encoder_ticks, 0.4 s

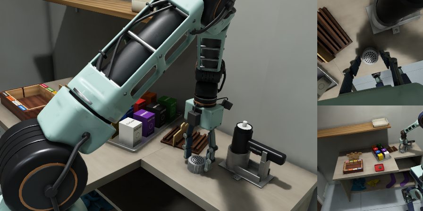R joints 23 45 34 97 -31 48 -143, 550 10 39, -1 0 -100, -22 -98 0, 71. Torso joints 321. Base. Camera -168 -334 556, 75 52 -41, 59 -81 5
2310,2556,2430,3152,1690,2599,420,71,321,0,0,2048

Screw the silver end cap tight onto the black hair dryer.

2304,2566,2423,3154,1682,2585,427,71,321,0,0,2048
